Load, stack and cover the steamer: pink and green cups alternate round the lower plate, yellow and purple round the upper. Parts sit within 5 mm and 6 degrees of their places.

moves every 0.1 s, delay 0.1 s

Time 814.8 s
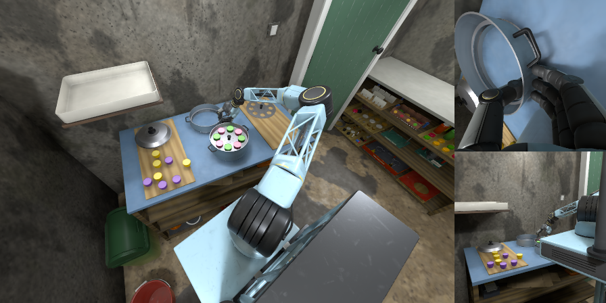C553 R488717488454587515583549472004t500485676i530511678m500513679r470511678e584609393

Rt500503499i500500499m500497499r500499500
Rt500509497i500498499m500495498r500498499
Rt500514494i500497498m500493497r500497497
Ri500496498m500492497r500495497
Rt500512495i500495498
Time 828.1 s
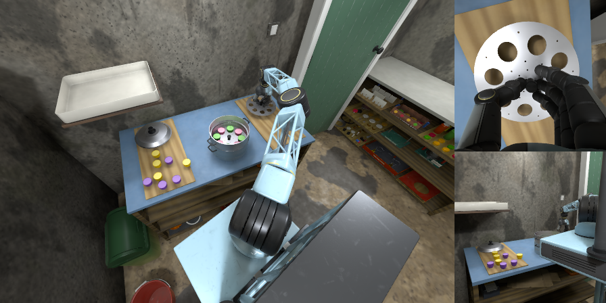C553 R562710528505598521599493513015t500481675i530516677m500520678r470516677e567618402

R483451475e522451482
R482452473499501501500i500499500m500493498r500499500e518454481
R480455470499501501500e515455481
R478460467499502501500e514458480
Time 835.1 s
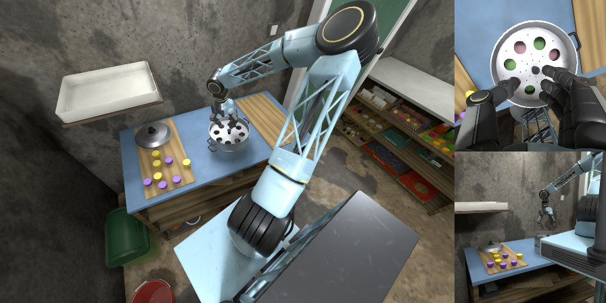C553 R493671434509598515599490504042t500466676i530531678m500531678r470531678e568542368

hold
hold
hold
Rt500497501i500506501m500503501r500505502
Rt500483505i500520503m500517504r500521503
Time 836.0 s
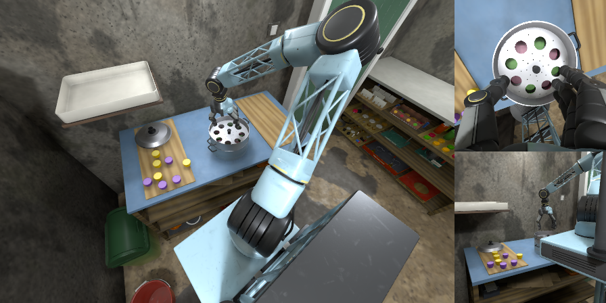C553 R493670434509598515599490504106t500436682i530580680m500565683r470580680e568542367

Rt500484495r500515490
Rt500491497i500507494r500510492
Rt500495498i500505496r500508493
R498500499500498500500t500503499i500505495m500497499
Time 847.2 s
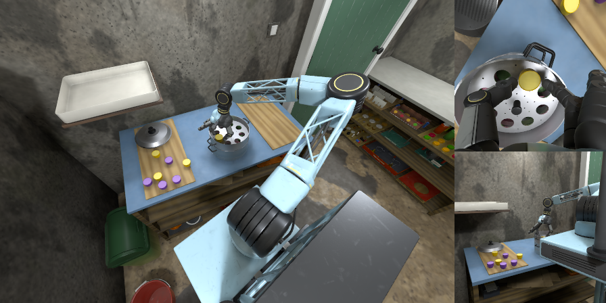C553 R485688426485599500414487549048t500463676i530617664m500534678r470618663e596588378

R491465492500499500500i500505496r500504496e496481495
R481471484500498500500t500499500m500502500e490482500
R468484474500496499500t500498500m500503500e481487509
R460494467500495499500e476491515
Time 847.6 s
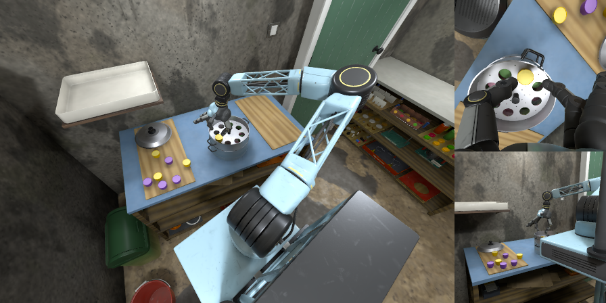C553 R481675423485599500413487548049t500463676i530624657m500535678r470623658e594581377

R455501464500495500500e472494518
R455501464500495500500e469494519
R456501464500495500500e467495520
R456501464499495501500e466496519
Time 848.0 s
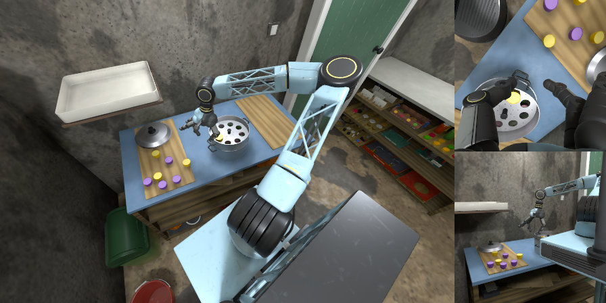C553 R464673409486599500410487541053t500461676i530624657m500537678r470624657e583577383

R456502463499495501500e463496519
R456501463500494500500e459497519
R455501463500494500500i500500499e456498519
R455501464500495501500e455498517
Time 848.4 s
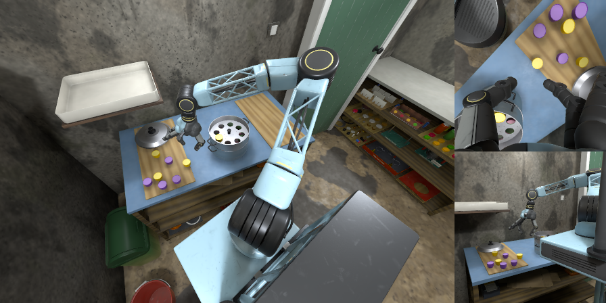C553 R446674394486599498407488534053t500461676i530624657m500537678r470624657e567575391

R456502465499495501500i500501499e453497515
R457504464499495501500e450499514
R457510464500495500500e449504515
R458516466500495501500e447509514
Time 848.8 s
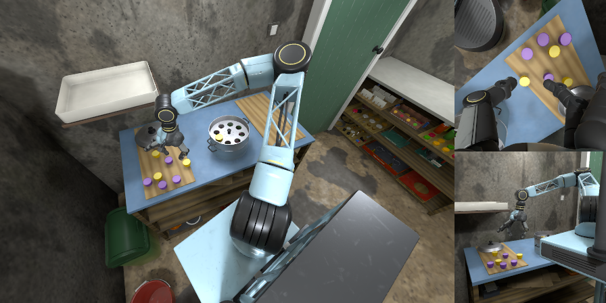C553 R428675379486599497405488528053t500461676i530625656m500537678r470624657e547573398

R463527470500496501500e449515513
R469536475500496501500e453519512
R477546481e460526512
R484550487500498501500e469530511
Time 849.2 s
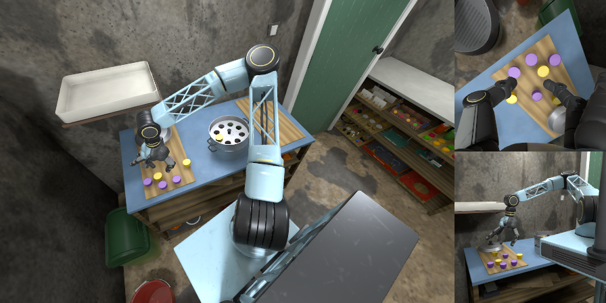C553 R412686367486599496403488522053t500461676i530625657m500537678r470624657e525579404

R492548493e479528509
R497540497e487525507
R500527499
R501517500500500500500
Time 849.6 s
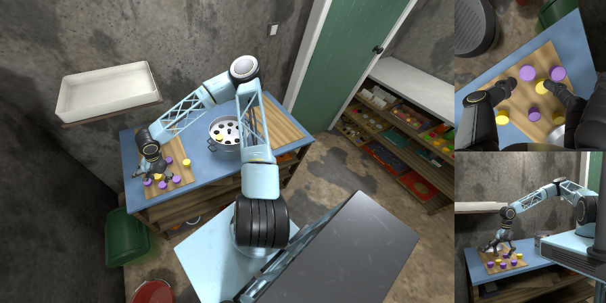C553 R408705363486599496403487520053t500461676i530625657m500537678r470624657e514590407

R501508501
R500504501
hold
hold
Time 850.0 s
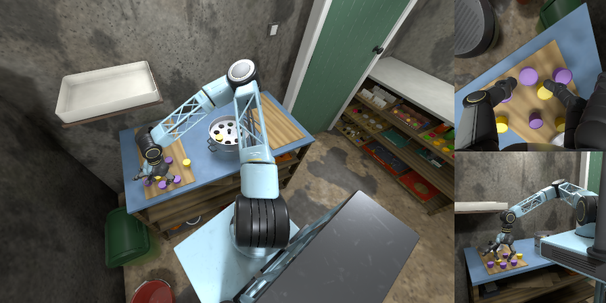C553 R408709363486599495403487520053t500461676i530625657m500537678r470624657e513593408

hold
R499505501
R499511501
R499517501e496512503
R500519500t500502500m500498500e496513503
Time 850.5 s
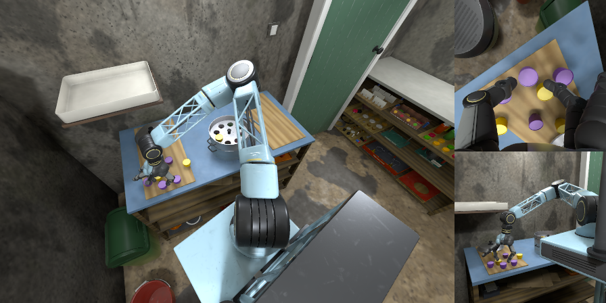C553 R407712363486599496403487520053t500461676i530625657m500537678r470624657e512594408

R500517500i500499501m500497500e497513503
R500512500t500503499i500496504m500495499r500496504
R501506500t500502500i500499500m500498500r500501500
Rt500503499i500499501m500495499r500498501
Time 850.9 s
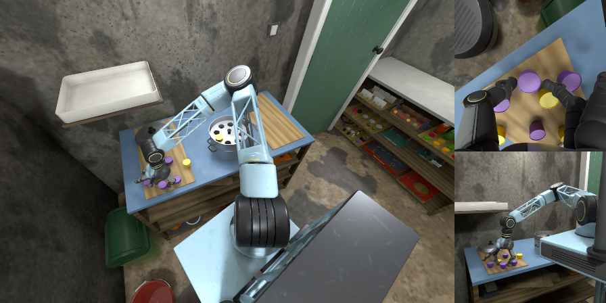C553 R407719363486599495403488520049t500462676i530624658m500535678r470624657e511599409

R500500500t500501500i500502498m500500501r500501498
Rt500502500i500501500m500497500r500501499
Rt500503500i500496503m500496499r500501499
R500499500i500494505r500499500
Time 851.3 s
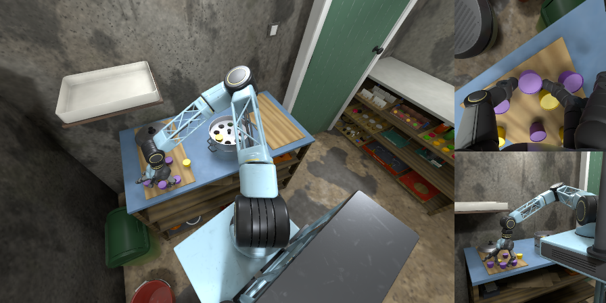C553 R407719363486599496403487520045t500464675i530624658m500532678r470620662e511599410

R500493500t500503500m500496499r500498501
R500485500r500499500
R500470499i500502499e507482496
R501458500r500504497e511475494
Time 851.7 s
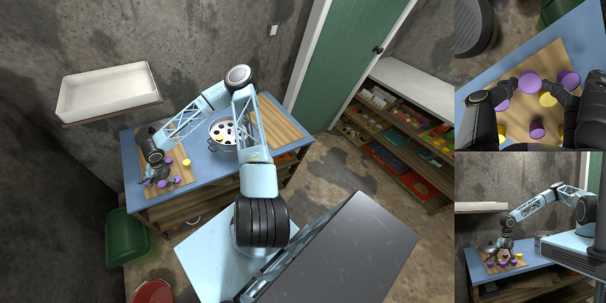C553 R407716363486599496403487520042t500465676i530615666m500531678r470613667e511597409

R502448501t500503499m500496499e516469492
R505444503500499500500e520467490
R513445508500498500500i500499500e530469489
R522450513500496500500e539473489
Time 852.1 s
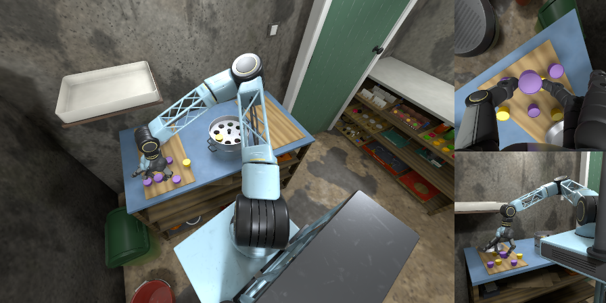C553 R408696364486599496403487519042t500466676i530617664m500531678r470615666e518585406

R532460520499495500500i500497502r500501499e550483490
R540470525499494499500i500495503e557490490
R546483529499493499500e559498489
R549491531499493500500e559503487
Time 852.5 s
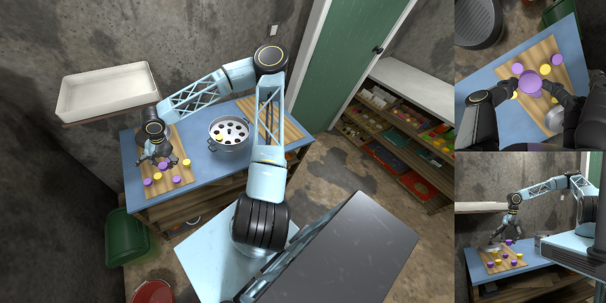C553 R420679371486599495402487513042t500466676i530614666m500531678r470614666e537577401

R550498531499493500500e558507486
R550500532500493499500e555511486
R550501531500493499500e552511484
R549500532500493499500e551509481
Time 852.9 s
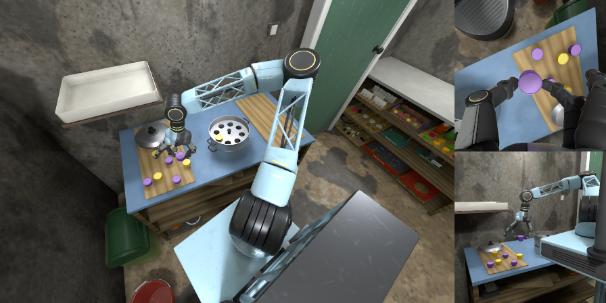C553 R440677384486599493401486503042t500466676i530610668m500531678r470613667e561579396

R550500531500493499500e548508479
R550500531500492499500e543511479
R549500531500492499500e541509478
R549500531500493500500e538509477
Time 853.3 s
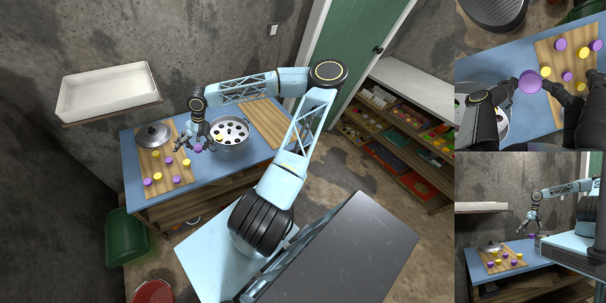C553 R461677397487599492401487492042t500466676i530610668m500531678r470613667e582584387

R549500531500493500500e536510477
R549500531501493499500e532509478
R548500531501493499500e527510480
R546502529500493499500e524510482
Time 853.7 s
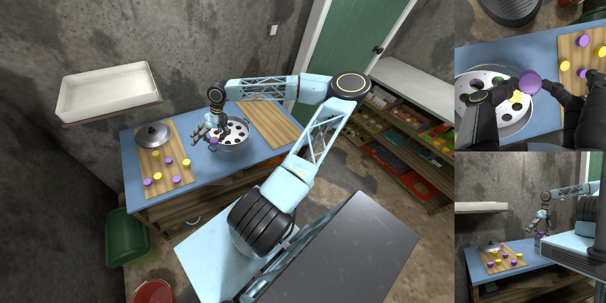C553 R481677409488599490403486481042t500466676i530610668m500531678r470613667e597589378

R536511523500495499500e516511489
R523520515500497499500e509513496
R510521507
R503515502
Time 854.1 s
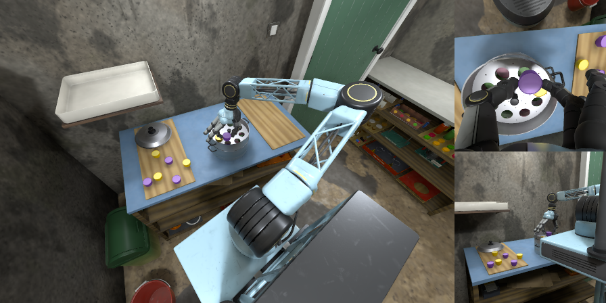C553 R497681419489599489404486474042t500466676i530610668m500531678r470612667e605594372

R500508500
R499504500501500500500
hold
hold
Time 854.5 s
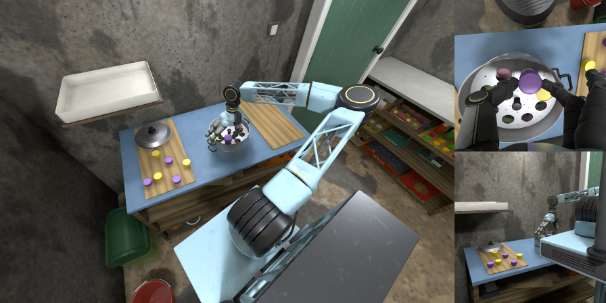C553 R498686420489599490404487474042t500466676i530610668m500531678r470612667e605596373

hold
R500503500
R500506501
R499508501
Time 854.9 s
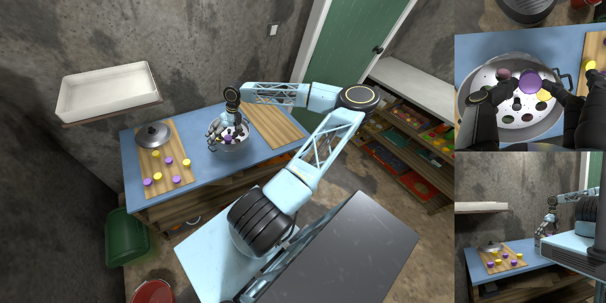C553 R498686420489599490404487474042t500466676i530610668m500531678r470612667e605596373

R499508500m500497500r500503498
R500508500t500501500m500499500r500501499e500507502
R500506500t500499500m500501500r500501500
R500503500r500499501
